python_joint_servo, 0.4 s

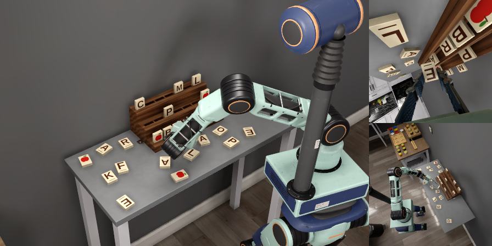R joints -88 56 -25 101 -51 65 -20, 416 296 103, 74 -58 -34, 66 72 23, 39. Torso joints 382. Base. Camera -923 831 1245, 74 -27 -62, -34 -94 0
arm.servo_j([-1.540, 0.983, -0.440, 1.769, -0.882, 1.134, -0.356])
arm.gripper.move(0.039)
torso.move(0.382)
base.move(0.000, 0.000, 0.000)

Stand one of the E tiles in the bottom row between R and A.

arm.servo_j([-1.761, 1.070, -0.613, 2.140, -1.510, 0.853, 0.034])
arm.gripper.move(0.030)
